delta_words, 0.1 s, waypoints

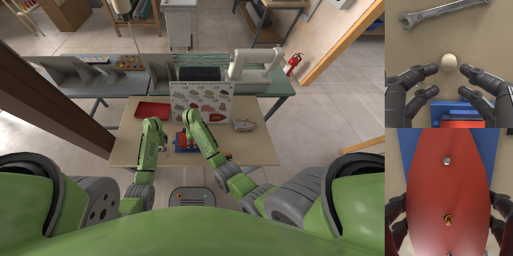R -4 767 355, 0 100 0, 3 0 -100, 96, tips 18 -57 148, 18 55 147, -18 58 146, -18 -59 147. L -190 780 315, 0 100 0, -1 0 100, 28, tips 18 22 146, 18 -22 146, -18 -22 146, -18 22 146. Base. Head 0 60. Camera 823, 0 87 50, 100 0 0

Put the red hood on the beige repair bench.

R right 0 tipaway 0 close 17t500537497i500444488m500442489r500560489 L down 1 tipaway 0 close 23t500493498i500511497m500512496r500488496 B500500500 E500499
